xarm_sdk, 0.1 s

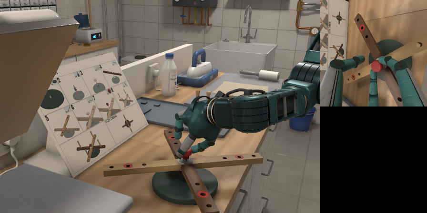R 241 486 114, 57 -7 -82, -82 7 -57, 38, tips 0 -33 152, 21 12 156, -21 12 156. Base. Camera -286 1013 481, 72 -61 -33, -64 -77 1
arm.set_servo_cartesian([240.9, 486.2, 114.0, -145.0, -0.9, -95.7])
arm.set_gripper_position(217)
arm.move_thumb(0.0, -33.2, 152.3)
arm.move_index(20.8, 12.0, 155.8)
arm.move_middle(-21.1, 12.2, 155.8)
base.move(0.0, 0.0, 0.0)

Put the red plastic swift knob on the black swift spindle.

arm.set_servo_cartesian([240.6, 485.8, 109.7, -155.2, -3.3, -84.2])
arm.set_gripper_position(229)
arm.move_thumb(0.0, -34.7, 152.3)
arm.move_index(22.3, 12.5, 155.8)
arm.move_middle(-22.2, 13.2, 155.9)
base.move(0.1, 0.0, 0.0)
